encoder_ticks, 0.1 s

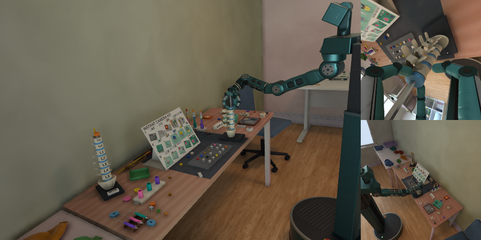R joints -11 59 47 56 -80 145, 624 271 223, -25 45 -86, -54 -80 -27, 43, tips 0 -28 136, 30 17 144, -23 13 136. Torso joints 612. Base. Camera -791 1496 841, 82 -46 -33, -52 -84 -12
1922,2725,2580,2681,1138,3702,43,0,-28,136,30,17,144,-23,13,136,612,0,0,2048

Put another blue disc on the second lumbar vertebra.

1924,2725,2579,2679,1137,3699,28,0,-21,133,31,17,144,-17,10,133,612,0,0,2048
